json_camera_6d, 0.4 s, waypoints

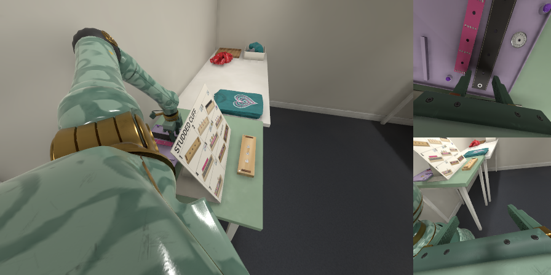R 287 470 232, -4 -34 94, 100 -6 2, 110. L -161 -6 771, 0 71 70, 25 -68 69, 47. Base. Head 60 45. Camera 568, 0 -71 -70
{"right": {"position": [0.287, 0.470, 0.232], "rotation": [-0.053, -0.939, -0.339, 0.998, -0.064, 0.020], "gripper": 0.110}, "left": {"position": [-0.161, -0.006, 0.771], "rotation": [-0.969, -0.169, 0.178, 0.245, -0.681, 0.690], "gripper": 0.047}, "base": [0.000, 0.000, 0.000], "head": [1.048, 0.779]}

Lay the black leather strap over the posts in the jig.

{"right": {"position": [0.287, 0.470, 0.232], "rotation": [-0.053, -0.939, -0.340, 0.998, -0.064, 0.020], "gripper": 0.110}, "left": {"position": [-0.165, 0.003, 0.785], "rotation": [-0.966, -0.180, 0.188, 0.260, -0.678, 0.687], "gripper": 0.047}, "base": [0.000, 0.000, -0.001], "head": [1.048, 0.779]}
